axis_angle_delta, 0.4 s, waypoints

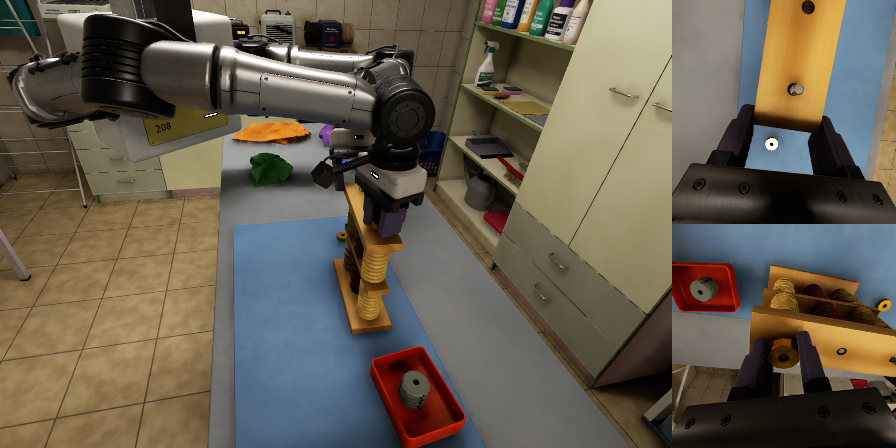R 648 -19 234, 0 0 -100, -95 32 0, 28. L 521 86 207, 38 -32 -87, -64 -77 0, 57. Camera 878 -426 553, -50 64 -58, 76 64 5

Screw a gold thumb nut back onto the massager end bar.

right position: 0.0 -0.1 -0.3; rotation: 0.10 -0.14 -0.98 2.2; gripper: 3.8
left position: 0.0 0.0 0.0; rotation: -0.18 0.07 0.98 0.1; gripper: 5.7
